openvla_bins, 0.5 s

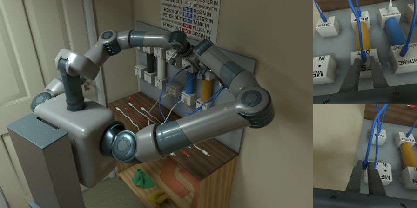R 317 -90 1231, 51 45 73, -62 -40 67, 15. L 234 -179 1421, 52 43 73, -62 -40 68, 24. Base. Camera 1042, -2 -85 -52

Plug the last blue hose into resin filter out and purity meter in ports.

118 124 146 128 128 128 0 56 105 114 127 108 117 48 128 128 128
